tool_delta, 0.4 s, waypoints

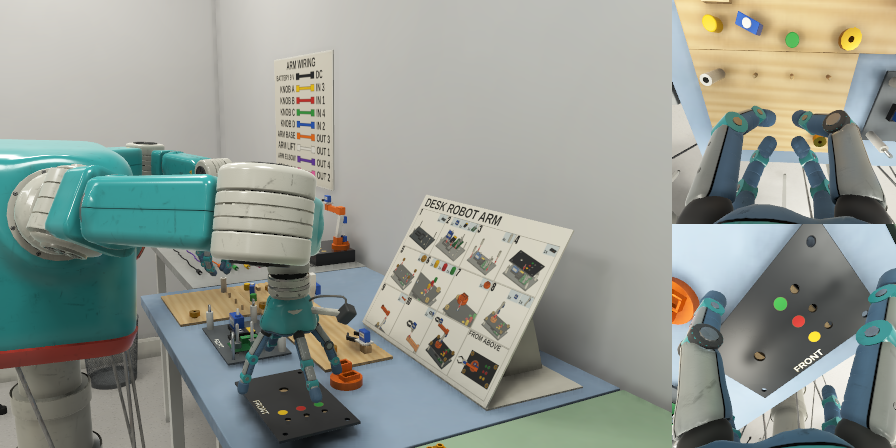R -68 392 867, 0 100 1, -91 1 -42, 126, tips 0 -73 123, 95 0 110, 0 72 124, -96 0 109. L -268 364 1382, -1 100 2, 95 2 -31, 26, tips 0 20 123, 20 0 123, 0 -20 123, -20 0 123. Base. Camera 450, 0 19 98, 100 1 0

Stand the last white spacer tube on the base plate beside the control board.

R500500500t500500500i502500498m500500500r500500500 L593462503498500532501t500500500i500500500m500500500r500500500 B500500500
